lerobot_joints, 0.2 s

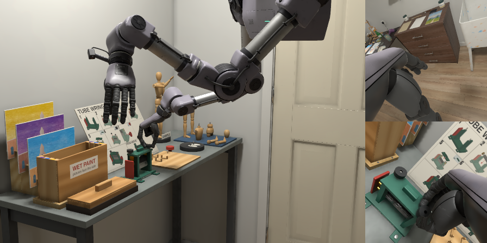R joints -19 19 97 -7 -48 45, 359 -426 125, -1 2 -100, 86 -51 -1, 18, tips 15 31 124, 22 63 125, 5 64 125, -12 43 55, -28 40 51. L joints 34 -12 91 131 108 -113, 597 197 373, 12 -2 -99, -13 -99 0, 96, tips 15 12 123, 26 -105 124, 5 -106 125, -16 -106 122, -40 -102 103. Torso joints 686. Base. Camera 760 1426 601, -28 -94 -20, -96 28 0
{"right_j1.pos": -19.5, "right_j2.pos": 18.9, "right_j3.pos": 97.1, "right_j4.pos": -6.9, "right_j5.pos": -48.3, "right_j6.pos": 45.5, "right_grip.pos": 19, "right_thumb_x.pos": 14.9, "right_thumb_y.pos": 30.5, "right_thumb_z.pos": 124.4, "right_index_x.pos": 21.9, "right_index_y.pos": 63.4, "right_index_z.pos": 125.1, "right_middle_x.pos": 5.0, "right_middle_y.pos": 63.9, "right_middle_z.pos": 125.1, "right_ring_x.pos": -11.8, "right_ring_y.pos": 42.9, "right_ring_z.pos": 55.4, "right_little_x.pos": -27.8, "right_little_y.pos": 40.4, "right_little_z.pos": 51.1, "left_j1.pos": 33.9, "left_j2.pos": -11.6, "left_j3.pos": 90.7, "left_j4.pos": 130.6, "left_j5.pos": 108.0, "left_j6.pos": -112.8, "left_grip.pos": 100, "left_thumb_x.pos": 15.0, "left_thumb_y.pos": 12.0, "left_thumb_z.pos": 123.1, "left_index_x.pos": 25.9, "left_index_y.pos": -105.4, "left_index_z.pos": 124.4, "left_middle_x.pos": 5.0, "left_middle_y.pos": -106.2, "left_middle_z.pos": 125.3, "left_ring_x.pos": -16.1, "left_ring_y.pos": -106.4, "left_ring_z.pos": 121.7, "left_little_x.pos": -39.7, "left_little_y.pos": -102.0, "left_little_z.pos": 103.2, "t1.pos": 686.2, "forward.pos": 0.0, "left.pos": 0.0, "turn_left.pos": 0.0}

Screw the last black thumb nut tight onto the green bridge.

{"right_j1.pos": -12.9, "right_j2.pos": 10.7, "right_j3.pos": 91.9, "right_j4.pos": -25.0, "right_j5.pos": -64.7, "right_j6.pos": 73.7, "right_grip.pos": 3, "right_thumb_x.pos": 17.5, "right_thumb_y.pos": 49.7, "right_thumb_z.pos": 118.2, "right_index_x.pos": 21.0, "right_index_y.pos": 54.4, "right_index_z.pos": 122.6, "right_middle_x.pos": 5.0, "right_middle_y.pos": 54.0, "right_middle_z.pos": 121.3, "right_ring_x.pos": -11.6, "right_ring_y.pos": 42.4, "right_ring_z.pos": 55.8, "right_little_x.pos": -27.6, "right_little_y.pos": 40.5, "right_little_z.pos": 51.2, "left_j1.pos": 34.0, "left_j2.pos": -11.6, "left_j3.pos": 90.7, "left_j4.pos": 130.6, "left_j5.pos": 108.0, "left_j6.pos": -112.8, "left_grip.pos": 100, "left_thumb_x.pos": 15.0, "left_thumb_y.pos": 11.9, "left_thumb_z.pos": 123.1, "left_index_x.pos": 25.9, "left_index_y.pos": -105.4, "left_index_z.pos": 124.4, "left_middle_x.pos": 5.0, "left_middle_y.pos": -106.2, "left_middle_z.pos": 125.3, "left_ring_x.pos": -16.1, "left_ring_y.pos": -106.4, "left_ring_z.pos": 121.6, "left_little_x.pos": -39.7, "left_little_y.pos": -102.0, "left_little_z.pos": 103.2, "t1.pos": 686.2, "forward.pos": -0.1, "left.pos": 0.0, "turn_left.pos": 0.0}
